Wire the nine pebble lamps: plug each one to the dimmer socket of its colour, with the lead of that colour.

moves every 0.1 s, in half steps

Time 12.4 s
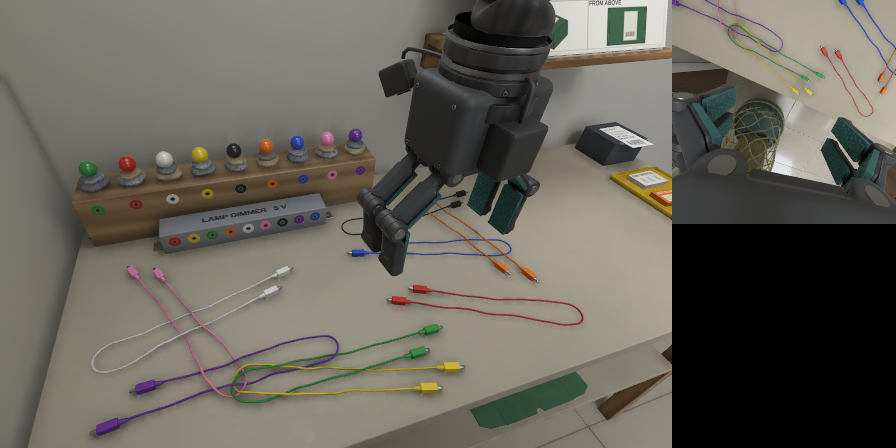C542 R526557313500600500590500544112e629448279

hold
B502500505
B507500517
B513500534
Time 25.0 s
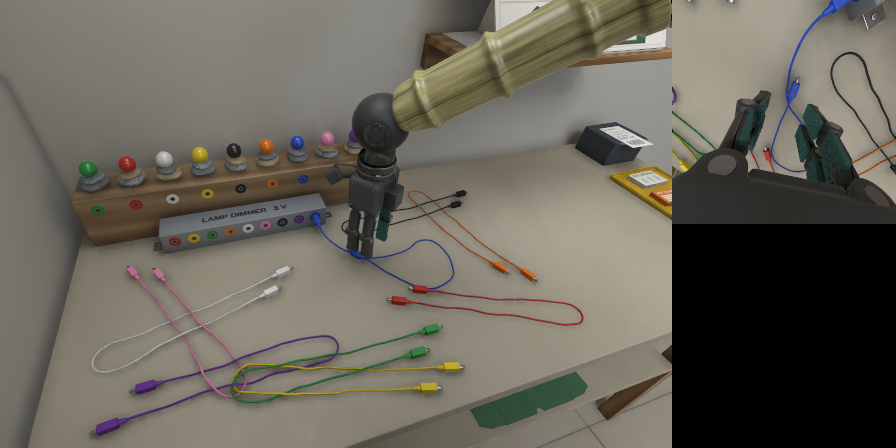C542 R519620378500600500557500582034e612493344

R502566520500508500474e477532521
R502560512
R501544504
R499520498
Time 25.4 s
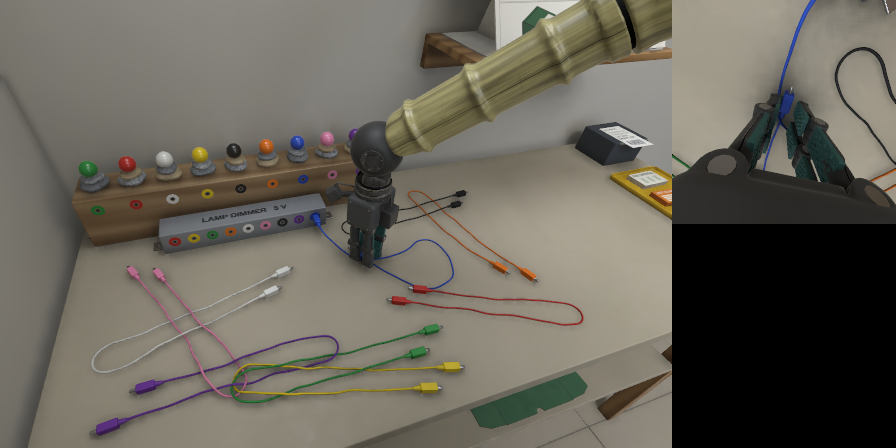C542 R519631381500600500559500581020e607498348

hold
R499500498
R499502498500500500490
R499500498500500500490
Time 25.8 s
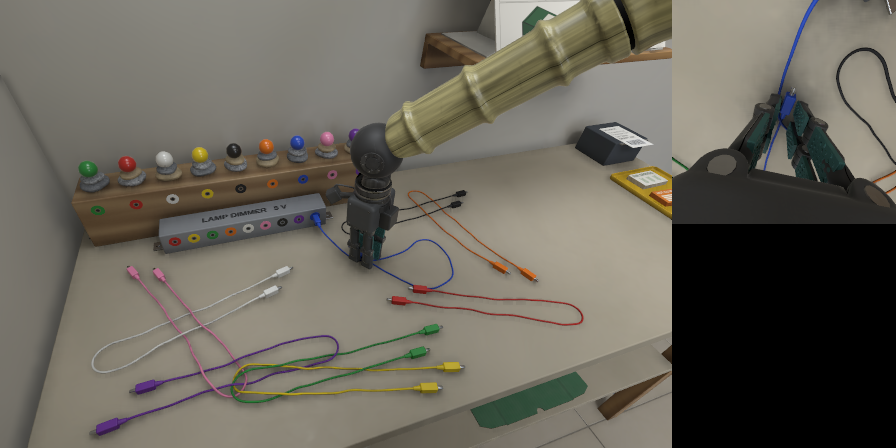C542 R519631381500600500559500581014e606498348

R499500498500500500490
R500500500500500500494
R500500500500500500494
R499500498500500500494
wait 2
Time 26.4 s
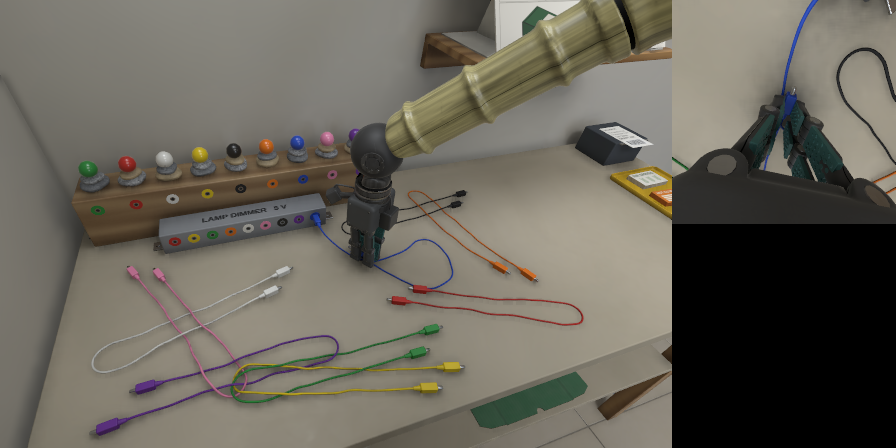C542 R519631381500600500559500581011e607498348

R500478500
R495454504500504500500e514484490
R468432520500520500500e491476490
R441424541500538500500e454470493
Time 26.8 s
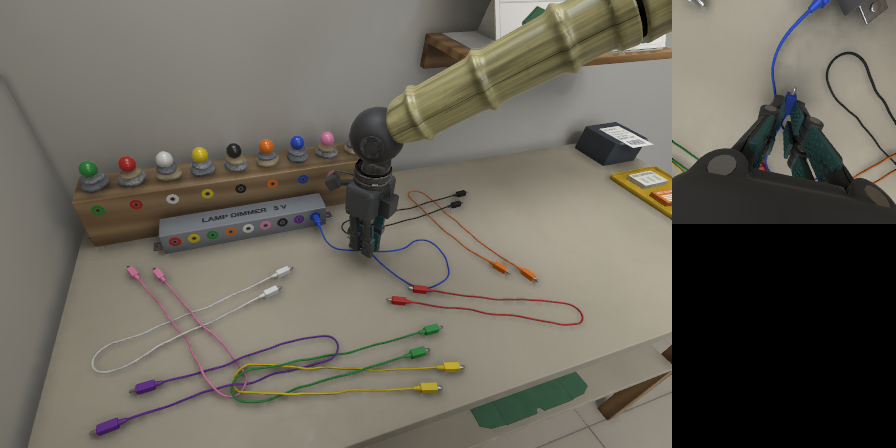C542 R517623383500600500564500577011e607496346

R418426560502552499500e424468496
R409438567502558499500e406476499
R410452569500558500500e399488503
R416466569500552500500e403500504
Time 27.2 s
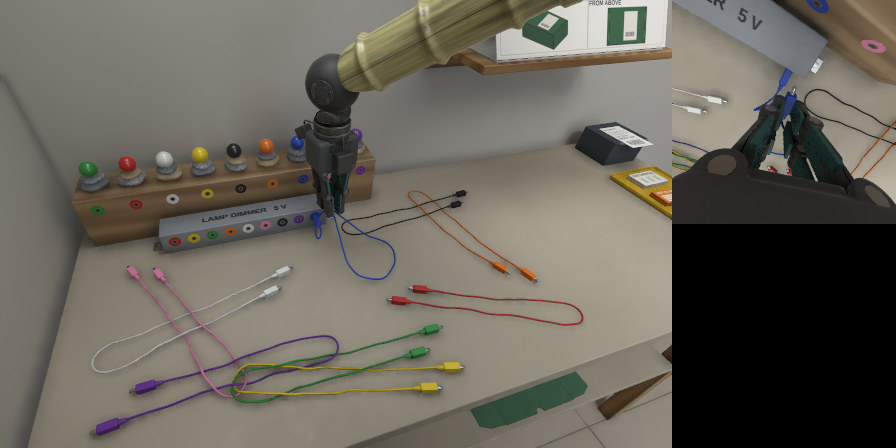C542 R499609396500600499589500545011e588491346

R442494557502534501500e430514509
R469516543502514501500e459522510
R492518521e483516507
Re497506503
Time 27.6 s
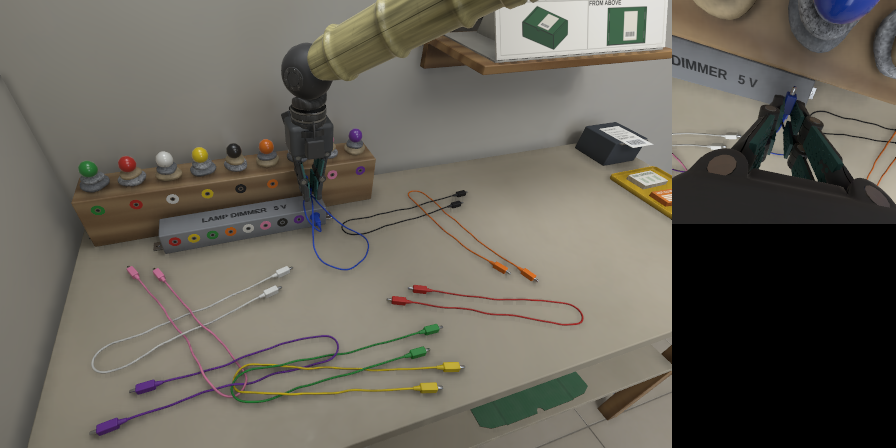C542 R490610406500600499595500531011e577494348

hold
hold
hold
R500500500
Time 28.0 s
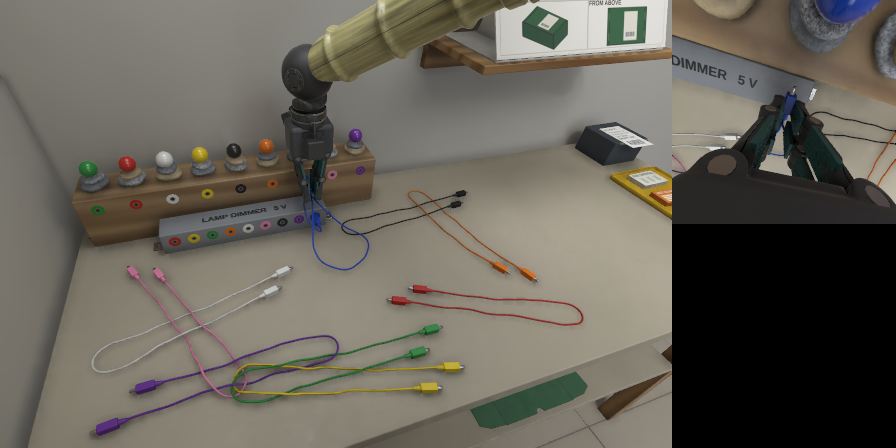C542 R490610406500600500595500531011e577494348

R497498503493502496500
R495498510477502492500
R493500512474500491500
R495502510484500496500
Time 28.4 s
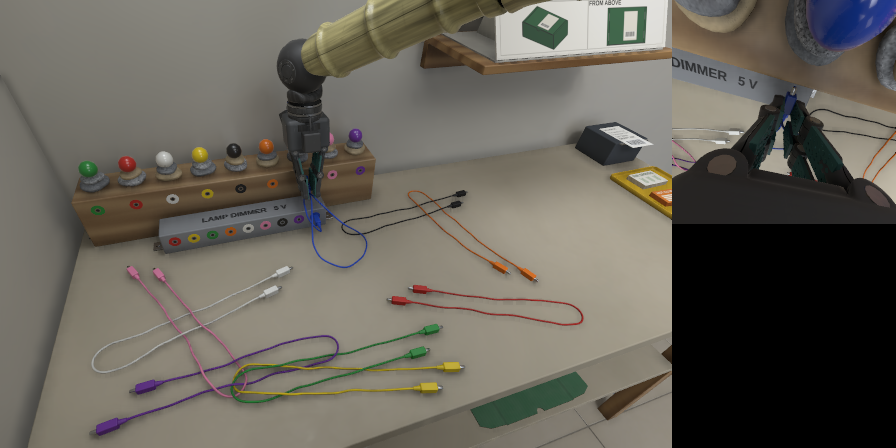C542 R489610408504599488595500530011e573500350

R496498507
R497496509
R494498514502500499500
R493502519
